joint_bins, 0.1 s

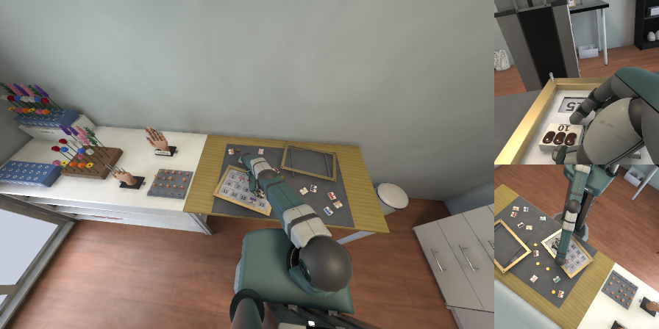R joints -24 108 25 107 -117, 438 128 34, -28 -71 -64, -93 37 0, 18, tips 15 23 124, 15 70 126, 7 43 74. Torso joints 807. Base. Camera 11 181 967, 56 6 -83, 11 -99 0

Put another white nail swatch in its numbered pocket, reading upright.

128 128 128 128 128 41 128 132 128 128 124 128 128 129 127 128 128 128 128
